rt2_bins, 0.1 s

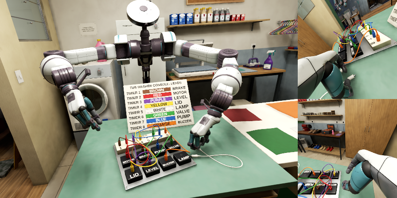R 831 -292 219, 0 50 -86, 100 -1 -1, 14, tips 22 33 153, 23 82 155, 9 54 93. L 813 161 22, 1 1 -100, -49 87 1, 13, tips 24 -34 134, 26 -82 135, 8 -54 93. Base. Camera 1442 -127 536, -93 8 -35, 11 99 -7

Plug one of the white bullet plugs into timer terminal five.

0 128 128 128 128 128 128 225 128 128 128 128 128 128 128 128 128 127 127 126 128 128 128 229 128 128 128 128 128 128 128 128 128 128 128 128
